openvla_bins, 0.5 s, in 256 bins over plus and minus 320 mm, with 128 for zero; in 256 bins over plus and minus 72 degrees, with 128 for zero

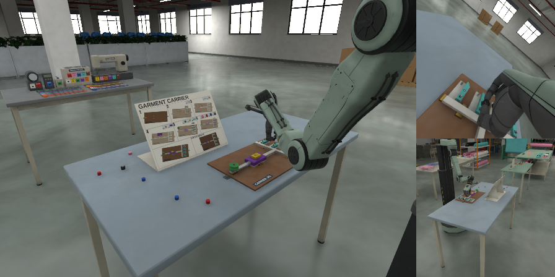R 324 8 1200, 3 91 41, 77 -28 58, 4, tips 22 38 129, 24 70 131, 8 54 76, -14 52 68. Base. Camera 1387, 0 -92 -40

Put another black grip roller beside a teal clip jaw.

135 130 143 128 133 130 0 128 128 128 128 128 128 128 128 128 128 128 128 128 128 128
